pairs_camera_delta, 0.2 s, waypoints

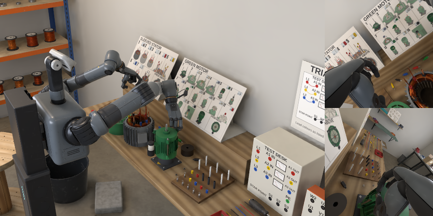R 73 108 2113, -2 88 47, 21 46 -86, 3, tips 16 32 108, 25 58 109, 6 45 63, -13 42 57. L -176 -118 2303, -1 88 48, -79 29 -54, 28, tips 17 -16 108, 27 -78 109, 6 -44 75, -13 -40 66. Base. Camera 1292, 0 -88 -48

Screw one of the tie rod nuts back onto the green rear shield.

R: position x=+2 y=+1 z=-1 rotation rx=+0.0 ry=-17.5 rz=-9.6 grip=+3 thumb thumb_x=+0 thumb_y=-2 thumb_z=+0 index index_x=+0 index_y=+2 index_z=+0 middle middle_x=+0 middle_y=-1 middle_z=+2 ring ring_x=+0 ring_y=+0 ring_z=+2 | L: position x=+0 y=+0 z=-1 grip=+1 thumb thumb_x=+0 thumb_y=+0 thumb_z=+0 index index_x=+0 index_y=+0 index_z=+0 middle middle_x=+0 middle_y=+0 middle_z=+0 ring ring_x=+0 ring_y=+0 ring_z=+0 | base forward=+0 left=+0 turn_left=+0.0
